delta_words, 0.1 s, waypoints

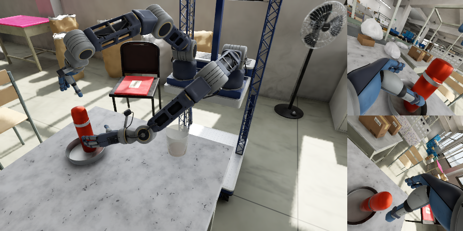R -397 384 716, 0 100 1, -86 0 51, 81, tips 13 -11 103, 18 89 104, 4 89 105, -11 90 102. L -318 539 654, -75 21 63, 65 0 76, 81, tips 13 10 103, 17 -89 104, 3 -90 106, -10 -90 102. Camera 690, 0 57 82, 100 1 0

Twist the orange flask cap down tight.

R down 1 away 1 cw 1 close 1t500499500i501500500m500500500r500500500 L left 1 away 1t500500500i500500500m500499500r500501500
